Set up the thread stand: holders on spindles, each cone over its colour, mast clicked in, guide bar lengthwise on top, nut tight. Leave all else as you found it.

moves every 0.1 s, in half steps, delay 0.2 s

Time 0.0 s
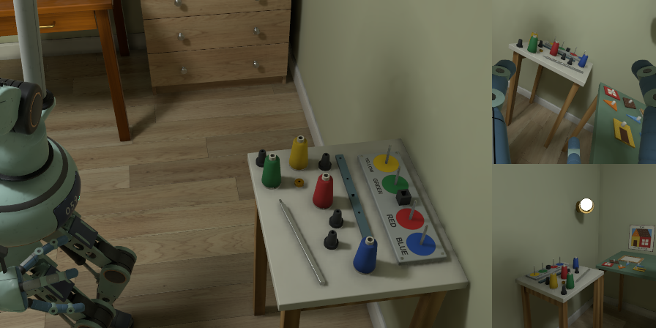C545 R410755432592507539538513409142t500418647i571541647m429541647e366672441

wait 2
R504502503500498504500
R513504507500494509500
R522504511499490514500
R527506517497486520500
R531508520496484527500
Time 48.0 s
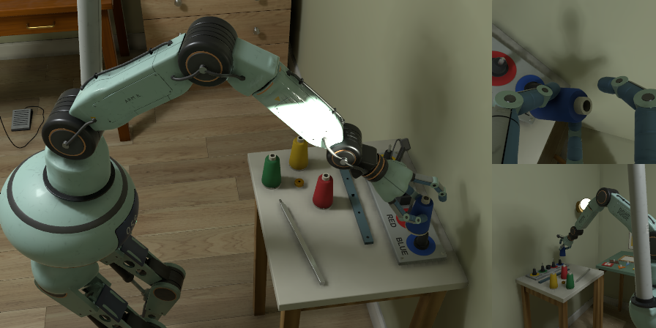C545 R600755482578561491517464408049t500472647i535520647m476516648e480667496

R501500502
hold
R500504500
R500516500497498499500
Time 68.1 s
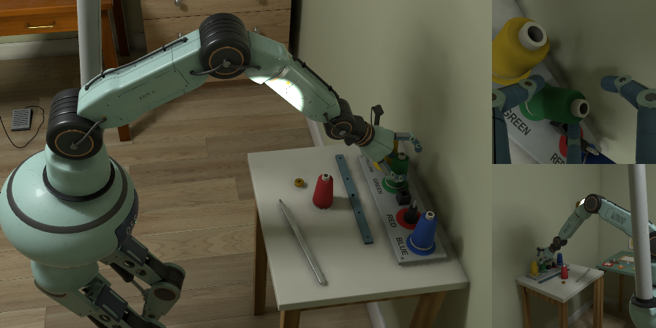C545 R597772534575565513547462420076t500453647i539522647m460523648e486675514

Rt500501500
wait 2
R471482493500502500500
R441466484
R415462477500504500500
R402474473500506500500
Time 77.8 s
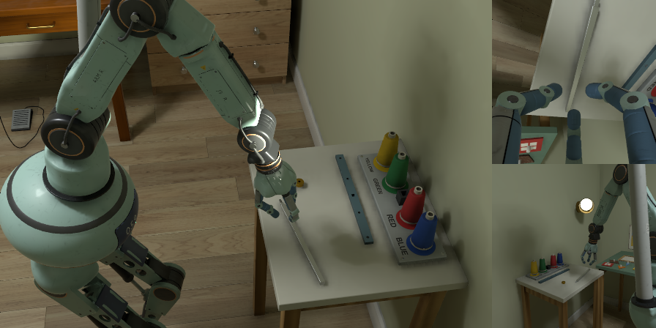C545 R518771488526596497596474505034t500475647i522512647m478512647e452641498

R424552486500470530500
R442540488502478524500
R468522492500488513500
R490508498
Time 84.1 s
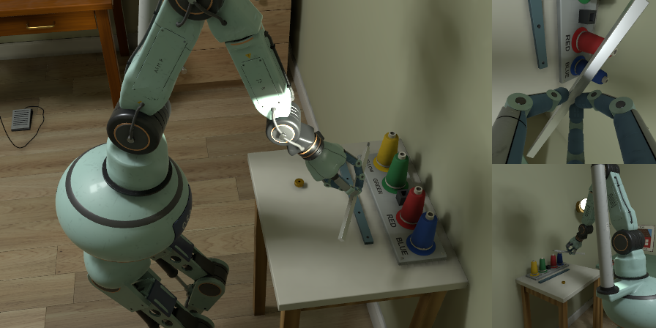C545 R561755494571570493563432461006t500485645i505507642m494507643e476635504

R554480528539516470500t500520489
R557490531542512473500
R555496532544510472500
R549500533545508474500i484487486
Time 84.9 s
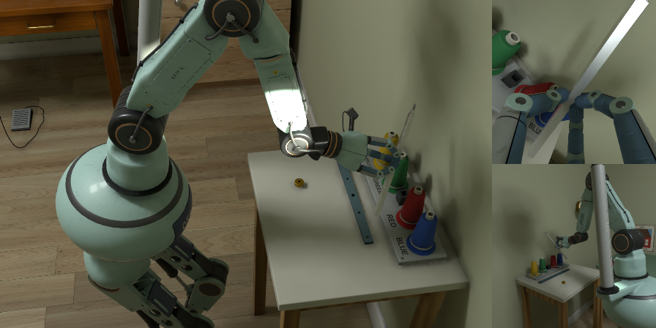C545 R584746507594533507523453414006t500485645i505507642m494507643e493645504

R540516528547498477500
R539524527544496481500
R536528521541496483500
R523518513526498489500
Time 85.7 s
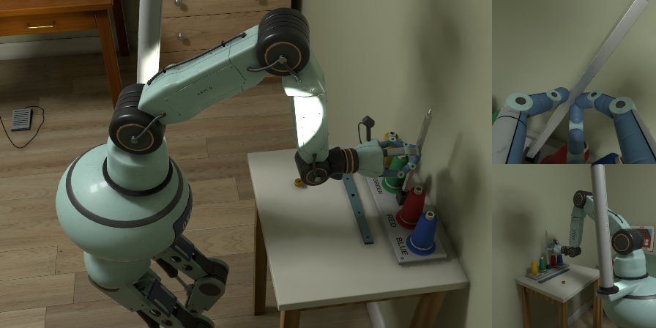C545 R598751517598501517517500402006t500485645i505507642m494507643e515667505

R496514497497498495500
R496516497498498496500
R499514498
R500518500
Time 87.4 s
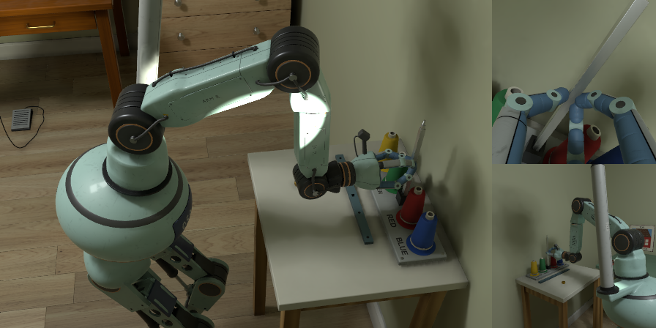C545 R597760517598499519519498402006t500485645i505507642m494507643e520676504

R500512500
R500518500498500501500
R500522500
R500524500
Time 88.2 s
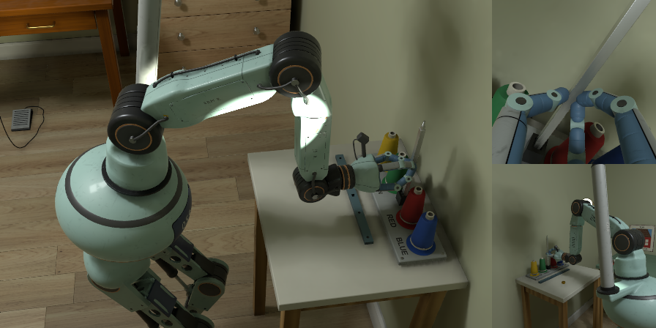C545 R597763517598498519519497402006t500485645i508507643m498507641e522679504

Rm516485484
R498516501
R498508501
R499500498
R499496498
R499492498i478485482
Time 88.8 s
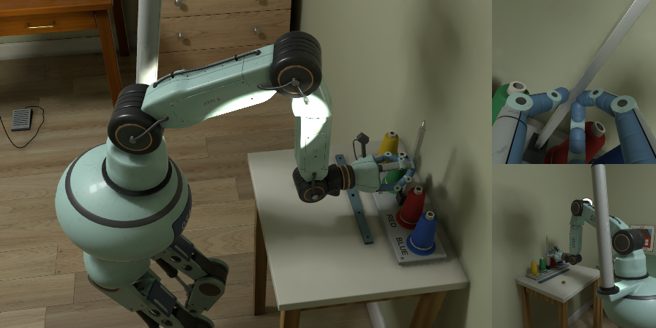C545 R597763517598498519519498402006t500485645i508507643m498507641e522679504

hold
hold
Rt500518490i484488487m514488488
R500498500t500506497i494496496m505496496
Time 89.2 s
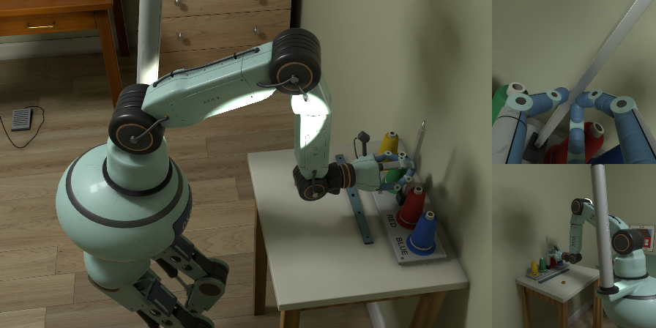C545 R597762517598500519519497402006t500485645i507507642m496507642e521677504

Rt500499500i501501500m499500500
R499500498t500497500i503502500m498502500
Rt500496500i504502500m496502500
Rt500486500i513506502m485507503
Rt500486500i514506503m483507504
Rt500492501i513505503m485506504
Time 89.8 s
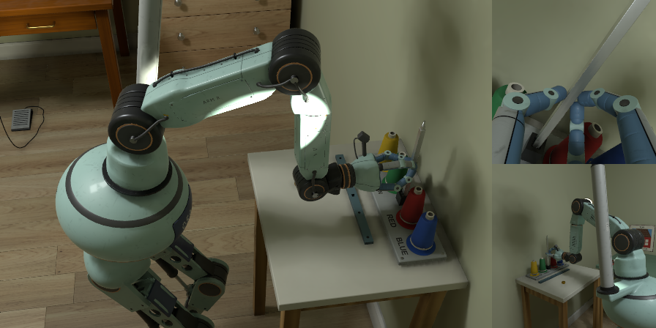C545 R597762516598499519519497402013t500481646i509509643m494508642e521677504

Ri508503502m490503502
hold
R494500501t500498500i505502501m495502501
R469500496498500501500
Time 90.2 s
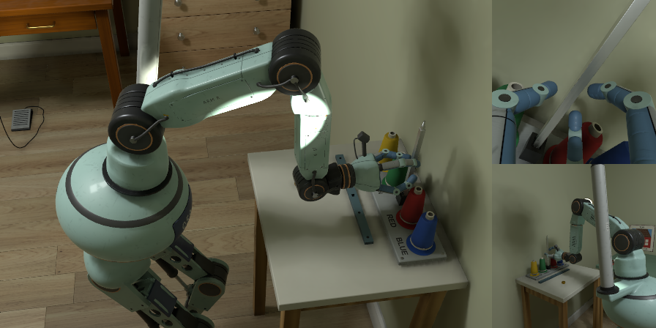C545 R597762516598499519519497402042t500469647i524515646m477515646e521677504

R443498492494500506500m497501500
R436494495477498517500
R444494505462496527500
R455494513453492532500
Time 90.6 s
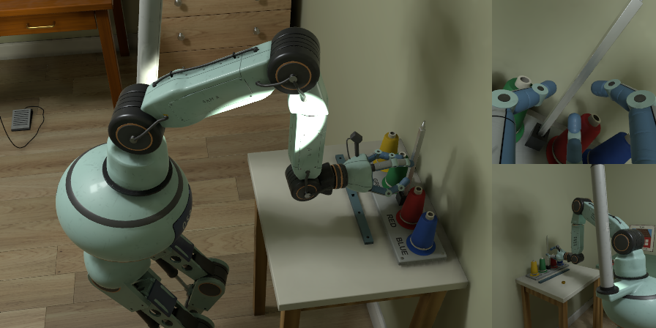C545 R591762516598502519519496402049t500467647i528516647m472517647e520675503

R466496516452490533500
R473500517452486533500
R476504515453484532500
R480506513453482532500
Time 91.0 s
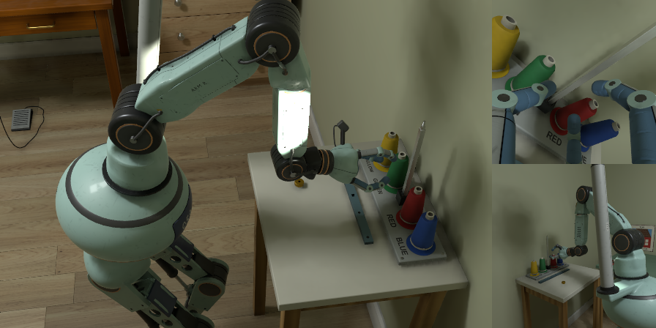C545 R581762518594528519527470409050t500467647i528516647m471517646e508659505

R484510513456480533500
R486514512459476533500
R488520511459474533500
R492524506460472535500
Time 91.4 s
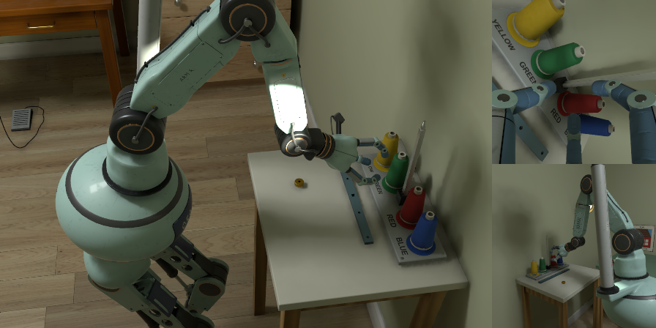C545 R576764521582555516547450428050t500467647i528516647m471517646e497648508

R494528506463472538500
R496530505468472538500
R496532505469468539500
R496530505473468539500
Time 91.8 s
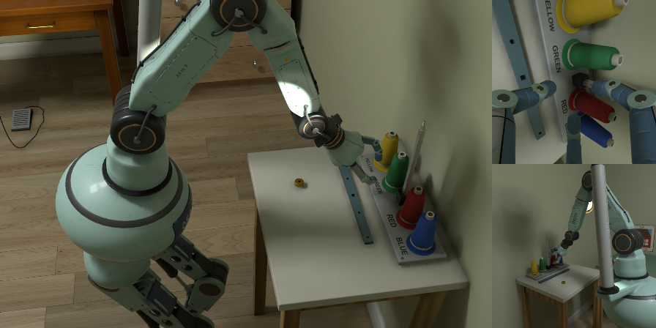C545 R573770522562577511573448455050t500467647i528516647m471517646e493645510

R496530505477468542500
R495532507481466544500
R497532506482466543500
R496530505488468541500
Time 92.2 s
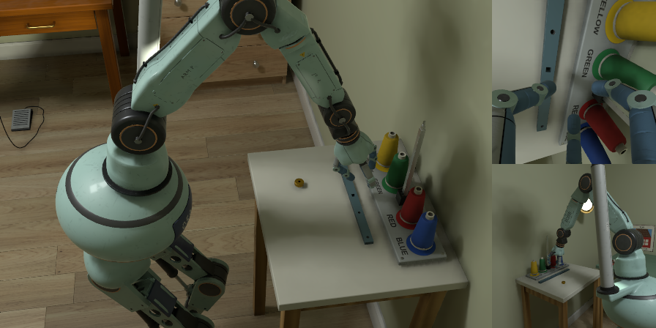C545 R571776523535594505593466485050t500467647i528516647m471517646e498649512

R495528503492470536500
R496518502495482525500
hold
hold
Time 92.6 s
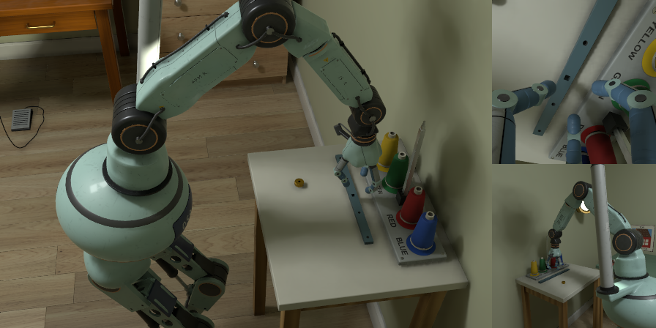C545 R570783524505600501599495511050t500467647i528516647m471516646e508658515

hold
R502520499
R502538499
R500544500
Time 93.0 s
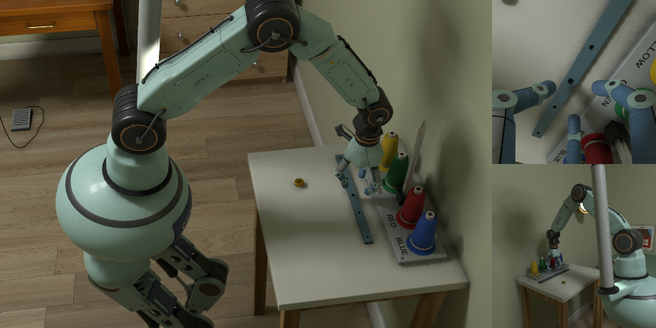C545 R569784525500600500599500513050t500467647i528516647m471517646e509660515

R500542500501500497500
R500536500
R500528500
R500516500
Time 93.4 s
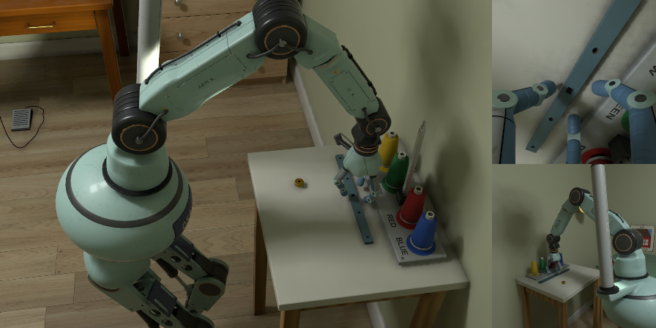C545 R570792525501600500599499513050t500467647i528516647m471517646e513665515

hold
hold
Rt500511500i490494500m510494500
hold
Rt500512500i490494500m510494500
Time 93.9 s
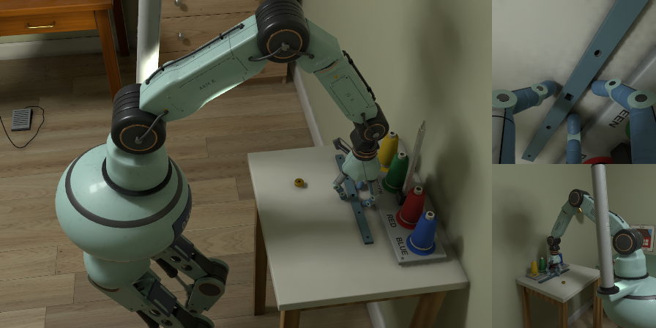C545 R570795525501600500599499513050t500467646i528516646m471516646e515666516

R502510499t500503499i496498499m503498499
Rt500508497i490495496m510494496
Rt500514494i484491492m516491492
Rt500515494i484490491m516490491
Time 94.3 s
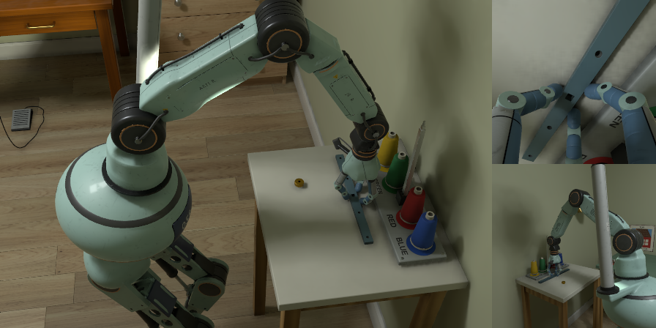C545 R569795525501600500599499513031t500475647i520512647m480511647e515666516

Rt500515494i490491494m511491494
Ri496492497m505492497
Rt500516494i493492495m507492495
Rm508492495
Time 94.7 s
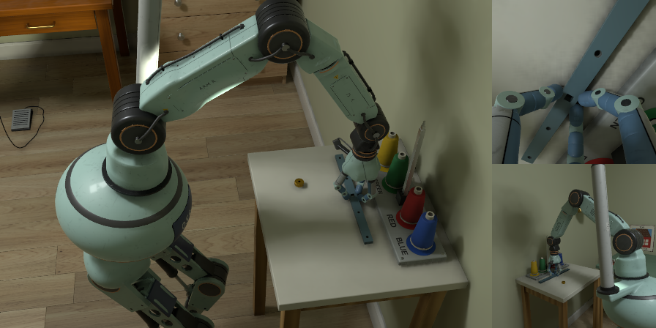C545 R569795525500600500599500513018t500476646i509509642m490509642e515667516

hold
hold
R506476499
R511442499m505492495
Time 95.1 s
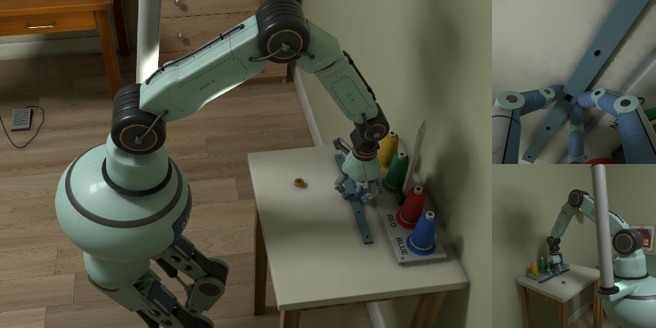C545 R569795525500600500599500513017t500476646i509509642m492509642e515667516

R512412498
R512396498
R512392496m505490496
R512392496
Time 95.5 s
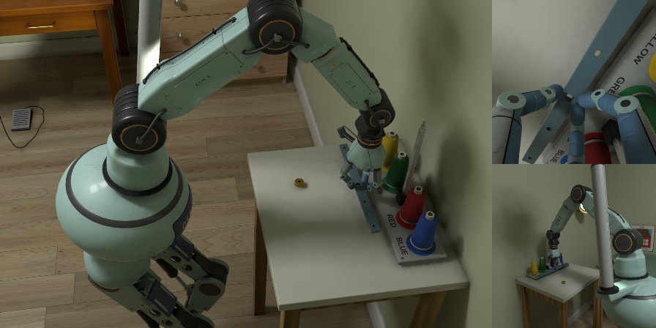C545 R572782524501600500599499513016t500477646i508510642m492510642e510661515

R512394498
R512392498
R512394498
R512394498i495490496m504490495
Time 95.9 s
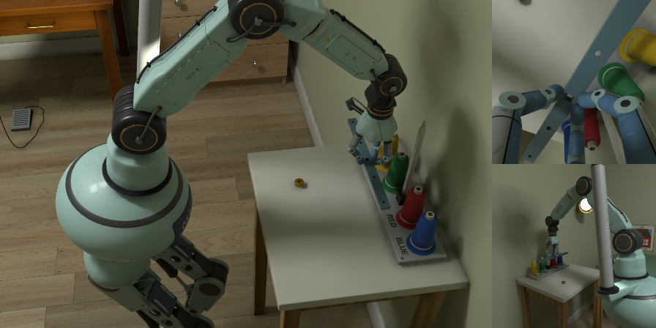C545 R574762524501600500599499513016t500477646i508510642m492510642e501651514

R515392499
R517396498
R530404493499500503500
R549416490
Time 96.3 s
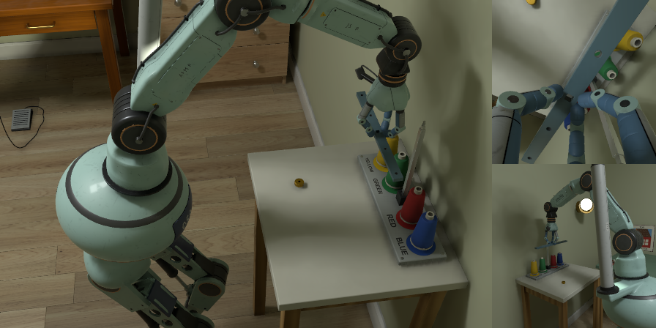C545 R577735523501600500599499513016t500477646i508509642m492510642e495646513

R574450485498500505500i494492495m506492495
R593478482499500507500
R586502483498500505500
R566510487499500503500
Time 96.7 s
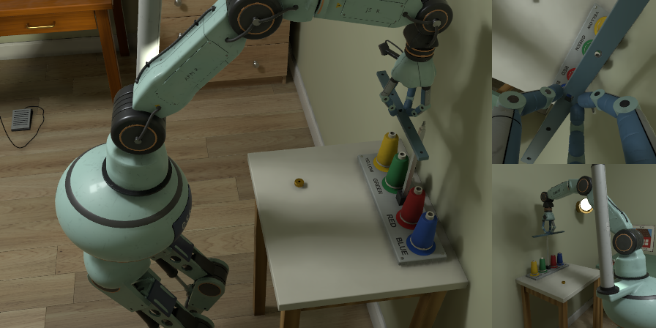C545 R588720521498600500599502514016t500477646i508510642m492510642e501651513

R533508494
R510506497
hold
hold
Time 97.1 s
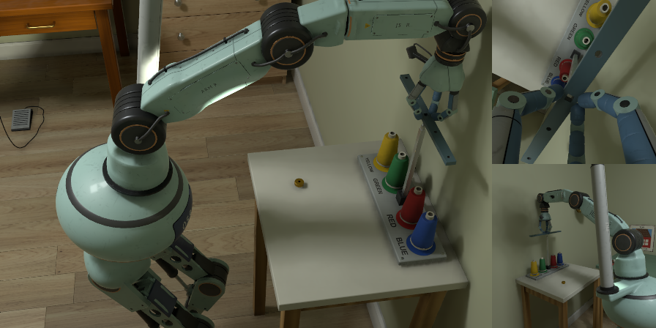C545 R600721519496600500599504514016t500477646i508510642m492510642e516669513

hold
hold
R500506500501500502500
R500514500502500504500
R502520499502500504500
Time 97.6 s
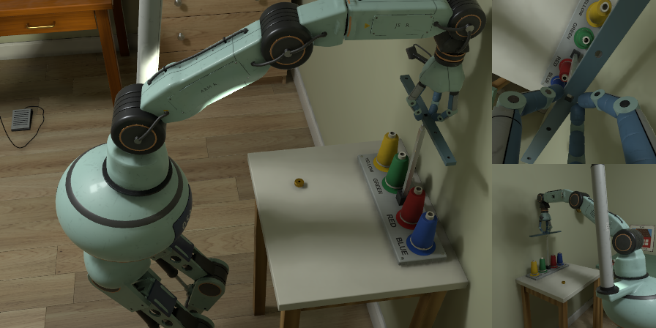C545 R600721518496600500599504514016t500477646i508510642m492510642e516668513

R500522500
R500520500
R498518501
R501518502
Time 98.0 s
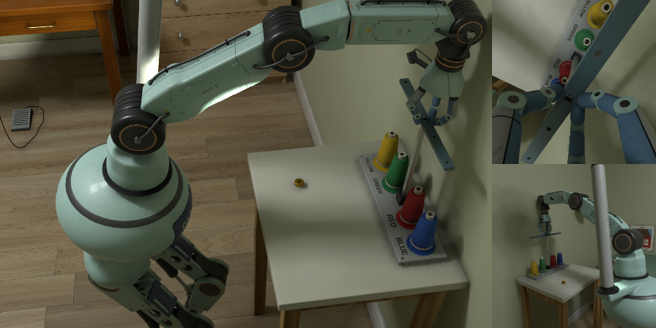C545 R600725518494600501599506514016t500477646i508510642m492510642e517670513

R501516502
R500510500
hold
hold
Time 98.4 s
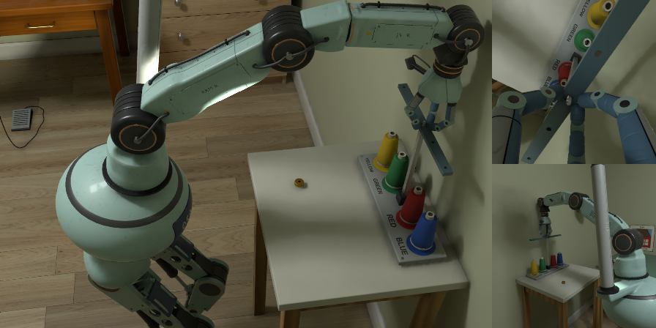C545 R600729519494600501599506514016t500477646i508510642m492510642e517670513

Rt500511496i497495498m503494498
Rt500497502i512503506m488503506
Rt500468506i533516510m467515510
Rt500450503i549525508m451525508
Rt500453499i545523501m456523501
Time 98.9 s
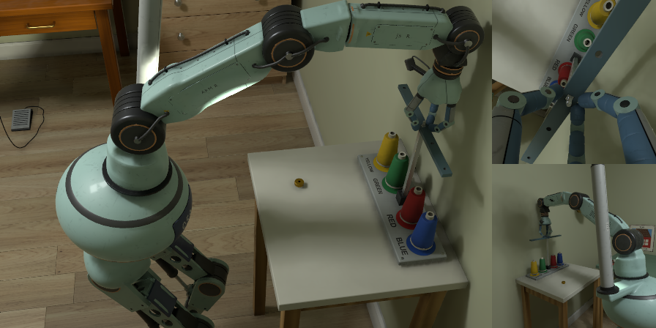C545 R600729519494600501599505514018t500476646i509511643m491510643e517670513

Rt500471495i533516495m468517495
Rt500486496i521510494m479510494
hold
Rt500496499
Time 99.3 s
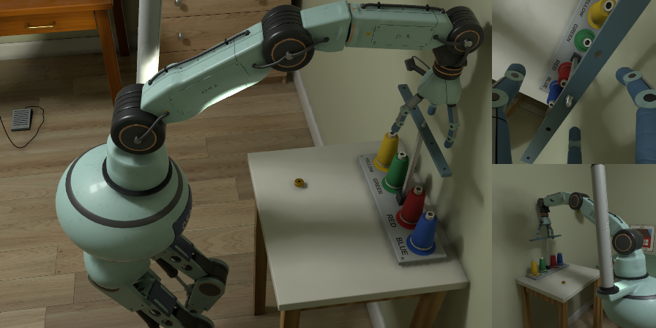C545 R600729519494600501599506514125t500425649i559535650m442535650e517670513

Rt500497499
hold
R496486502500498500500t500512500i491494500m509495500
R486456503501492502500t500514500i489494500m510494500
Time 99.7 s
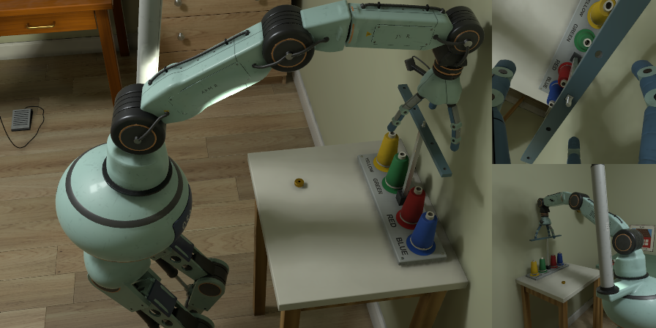C545 R600729519494600501599506514142t500417647i571541647m429541647e517670513

R464442510500478504500t500512500i490494500m510495500
R434456517500458504500t500507499i491495499m509495499
R414476521501444502500t500506500i490494500m509495500
R406488523502440499500t500505500i490494500m510494500
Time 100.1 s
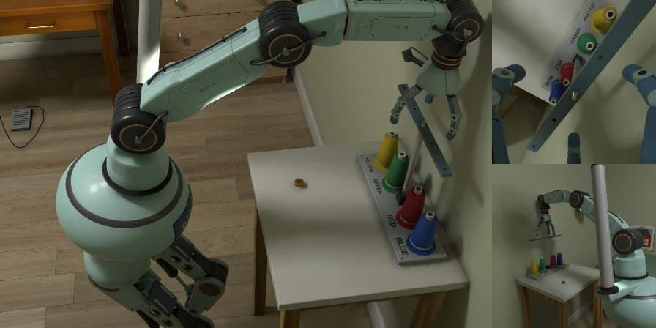C545 R596722519493600500597507521124t500430647i560535647m439535647e514666513

R408496522503440496500t500506500i489494500m510494500
R410500523502438495500t500507500i490494500m510494500
R410502523502440492500t500508500i490494500m510494500
R412502522502440492500t500509500i490494497m510494497
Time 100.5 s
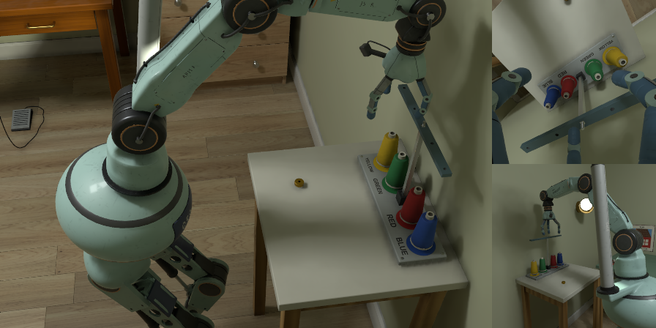C545 R577719524495600498580505560102t500437647i549528647m450529647e495646514

R414504521502440490500t500509500i496498500m504497500
R420512520501440488500t500509500i496498497m504498498
R430524517500440491500t500509499m503499498
R441538513497442495500t500502500i495497498m506497498
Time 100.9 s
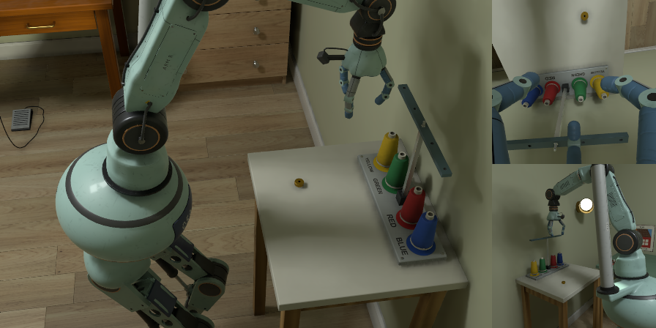C545 R559719529503600499545500589078t500448647i538522645m462522645e475635512

R454554511495440496500t500510499i486492496m515491495
R464572510495440498500t500504500i498499500m502499500
R472584506495440503500t500512497i491495497m509495497
R478592505494440506500t500499498i508504502m492504502
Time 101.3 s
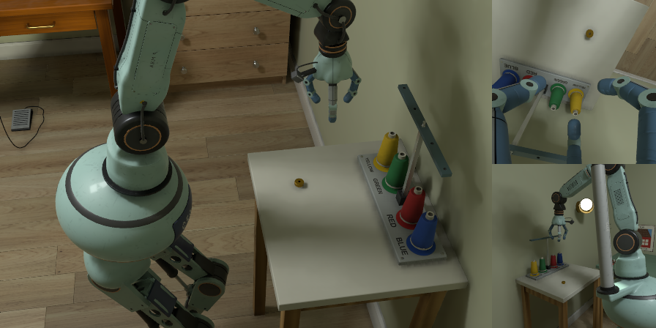C545 R546727532510600500502500600064t500455646i532519643m468519643e464631511

R480596506494440506500t500498498
R480598506494440506500
R481596503497440506500
R480596504498440505500i501501500
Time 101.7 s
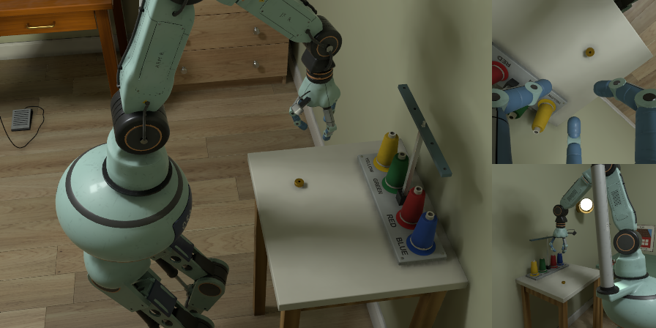C545 R540747534507600499457504590060t500460644i532518643m468518643e470633513

R480596506498440505500
R480598506498440505500
R481594503500444504500
R484580504502450504500
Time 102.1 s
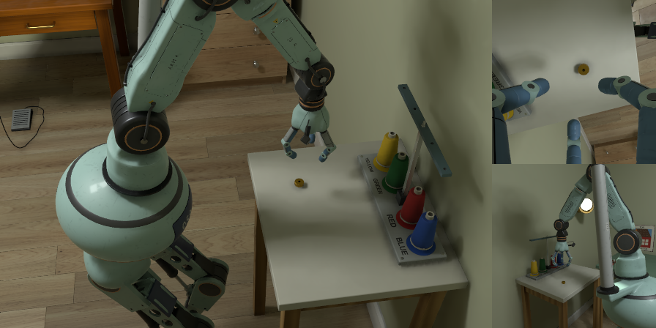C545 R536768535503600499422503562066t500459644i536520644m464520644e483639517

R488560502501464502500
R494528501500482500500
hold
hold
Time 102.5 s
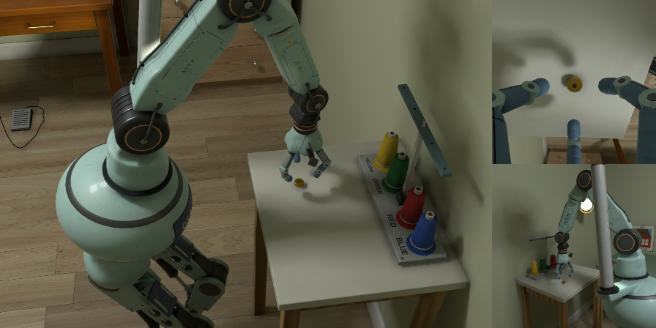C545 R533786535500600500405500531066t500459644i536521644m464520644e495647520

R500500500
R500504500t500505496i491495489m509495489
R500508500t500511491i490494489m510495489
R500512500t500511490i491495491m509495491
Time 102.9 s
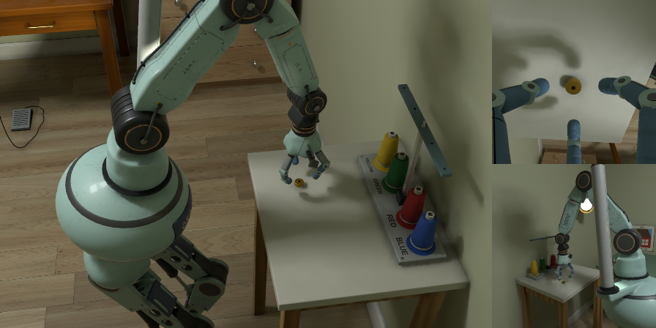C545 R533786536500600500404501529066t500459644i536521644m464520644e496647520

R503514501t500508493i498499497m502499497
R503514501t500504497i496498499m504498499
R500514500t500503499
R498514501t500499502i494496497m506496497
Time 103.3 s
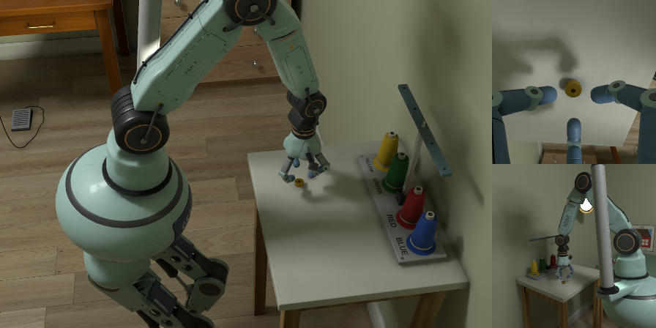C545 R533789536500600500404500529043t500471634i526515633m475515633e497649521

R500514500t500494503i499499500m501499500
R501514502t500501499
R500518500
R500522500
